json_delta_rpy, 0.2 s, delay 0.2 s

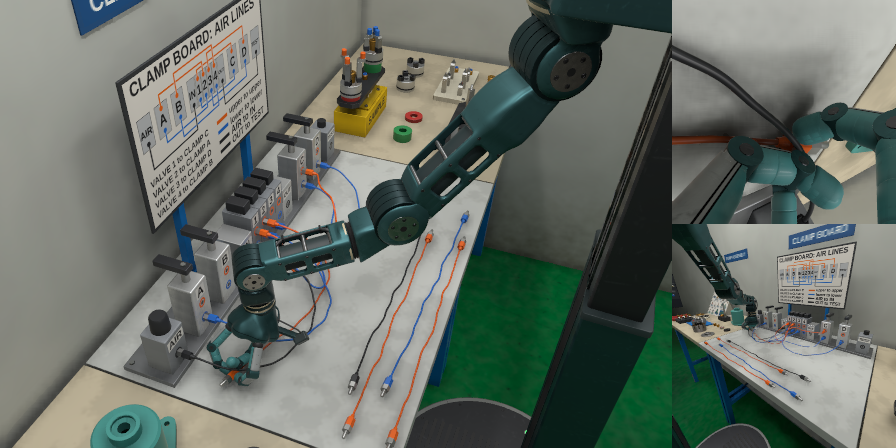R 488 339 0, 14 56 -82, 19 80 57, 24, tips 0 29 106, 14 8 135, -14 8 135. Base. Camera 29 923 973, 31 -71 -64, -92 -40 0

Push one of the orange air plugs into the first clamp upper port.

{"arm": {"position": {"x": -1.0, "y": -17.6, "z": 14.6}, "rotation": {"roll": 0.0, "pitch": 0.4, "yaw": -7.6}, "grip": 0.06}}
